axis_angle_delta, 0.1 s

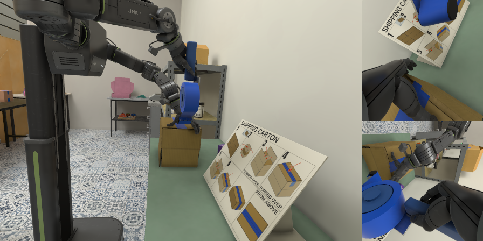R 518 -260 1198, 73 -6 -68, -3 99 -11, 16, tips 16 21 104, 17 51 105, 2 49 102, -9 41 98, -21 34 85. L 520 -106 939, -8 8 -99, -89 44 11, 81, tips 14 32 88, 17 -110 90, 3 -111 91, -12 -110 88, -26 -105 70. Base. Camera 401 -973 1165, 12 97 -20, 99 -11 6

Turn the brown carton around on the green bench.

right position: 0.0 0.0 0.1; rotation: -0.99 0.14 0.10 0.1; gripper: 0.2; thumb: -0.4 2.4 -0.8; index: 0.0 -0.9 -0.3; middle: 0.2 -1.0 -0.5; ring: 0.0 -0.2 -0.1; little: 0.6 -0.2 -0.3
left position: -0.2 -0.4 1.5; rotation: -0.10 -0.23 -0.97 4.1; thumb: 0.1 -0.2 0.2; middle: 0.0 0.0 0.0; ring: -0.1 0.0 0.0; little: 0.0 0.0 0.0
base: 0.0 0.0 0.0
